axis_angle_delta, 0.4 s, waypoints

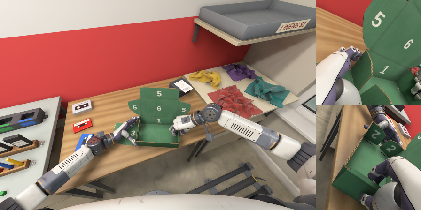R 420 -124 785, 2 9 -100, 10 99 9, 4, tips 16 37 123, 23 56 123, 6 56 122, -10 45 57, -22 41 51. L 453 78 780, -10 -97 -22, -99 10 -3, 96, tips 15 34 109, 21 -127 109, 4 -128 111, -13 -128 107, -30 -124 85. Base. Camera 125 -4 1380, 65 -3 -76, -5 -100 0

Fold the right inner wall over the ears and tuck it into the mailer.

right position: 0.1 0.0 -1.2; rotation: -0.97 0.23 -0.07 7.1; gripper: 0.0; thumb: -0.2 1.1 -0.4; index: 0.0 0.3 0.0; middle: 0.0 0.2 0.1; ring: 0.0 -0.1 0.0; little: 0.0 0.0 0.0
left position: -0.1 -0.1 -0.6; rotation: -0.32 0.95 -0.04 1.7; thumb: 0.1 0.0 0.0; index: 0.1 0.3 0.2; middle: 0.0 0.0 0.0; ring: 0.0 0.0 0.0; little: -0.6 -0.2 -0.4
base: 0.0 0.0 0.0
